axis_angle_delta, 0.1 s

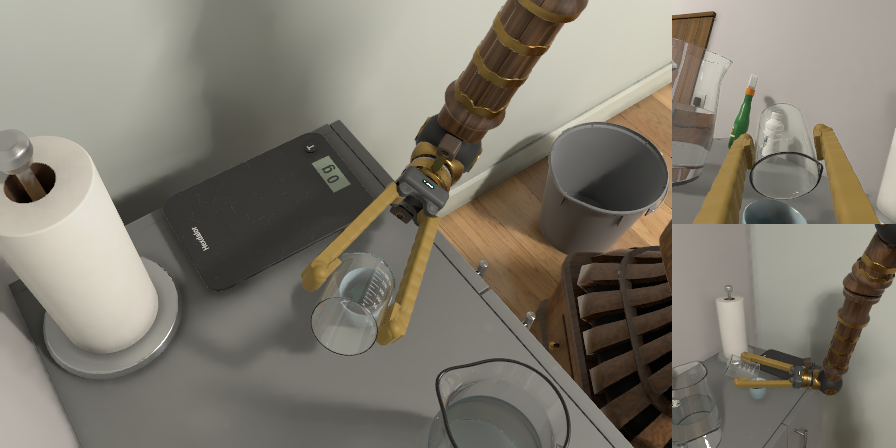R 781 248 123, 41 90 16, 81 -44 38, 86. Camera 780 617 844, 3 -55 -83, -100 -4 -1

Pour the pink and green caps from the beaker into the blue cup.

position: 0.0 0.0 0.0; rotation: -0.20 -0.57 0.79 0.2; gripper: 7.6
